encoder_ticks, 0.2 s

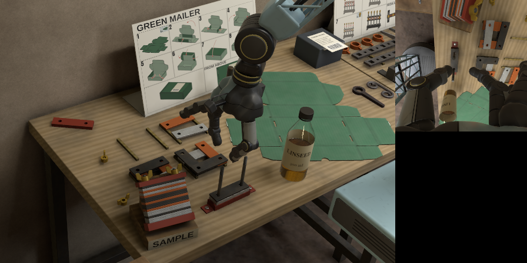R joints -27 12 12 132 -1 30 37, 431 306 162, 6 9 -99, 100 4 7, 37, tips 0 -32 176, 30 125 157, 0 29 178, -30 124 157. Torso joints 511. Base. Camera -395 1070 1030, 62 -51 -60, -58 -81 8
1736,2185,2183,3546,2037,2393,2471,37,0,-32,176,30,125,157,0,29,178,-30,124,157,511,0,0,2048

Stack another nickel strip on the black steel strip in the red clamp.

1755,2247,2196,3477,2064,2396,2428,38,0,-32,176,30,125,157,0,29,178,-30,124,158,511,0,0,2048
